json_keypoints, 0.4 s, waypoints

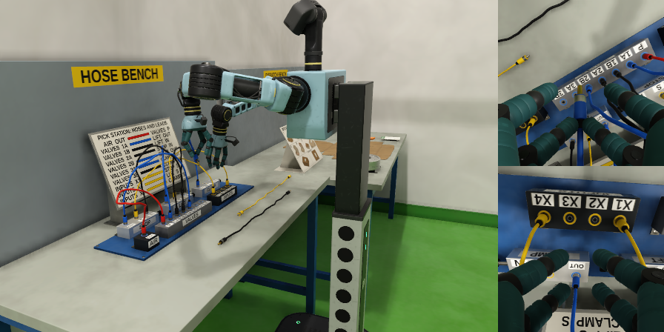R 475 -2 164, 16 1 -99, -6 100 0, 20, tips 19 -18 131, 19 18 131, -19 18 131, -19 -18 131. L 407 247 273, -9 5 -99, 53 85 0, 40, tips 19 28 131, 19 -28 131, -19 -10 131, -19 9 131. Base. Camera -351 1401 574, 42 -87 -25, -90 -43 -2
{"right": {"points": [456.4, -3.3, 282.7, 476.5, -22.2, 164.2, 474.0, 17.9, 164.2], "thumb": [18.6, -18.3, 131.2], "index": [18.6, 18.1, 131.0], "middle": [-18.6, 18.3, 131.3], "ring": [-18.6, -18.3, 131.3]}, "left": {"points": [417.7, 240.7, 392.8, 422.8, 272.7, 273.4, 391.1, 221.6, 273.5], "thumb": [18.6, 28.0, 131.0], "index": [18.6, -28.3, 131.0], "middle": [-18.6, -10.0, 130.7], "ring": [-18.6, 8.8, 130.8]}, "base": [0.0, 0.0, 0.000]}

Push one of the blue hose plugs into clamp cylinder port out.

{"right": {"points": [413.1, -37.9, 295.5, 409.4, -63.3, 176.6, 393.5, -26.5, 175.9], "index": [18.6, 17.6, 131.1], "middle": [-18.6, 18.2, 131.4], "ring": [-18.6, -18.8, 131.2]}, "left": {"points": [398.6, 218.0, 345.8, 416.8, 245.4, 226.5, 409.4, 185.6, 226.9], "thumb": [18.6, 28.1, 131.1], "index": [18.6, -28.5, 131.0], "middle": [-18.6, 6.7, 122.2], "ring": [-18.6, -6.7, 123.1]}, "base": [-0.1, -0.1, 0.000]}
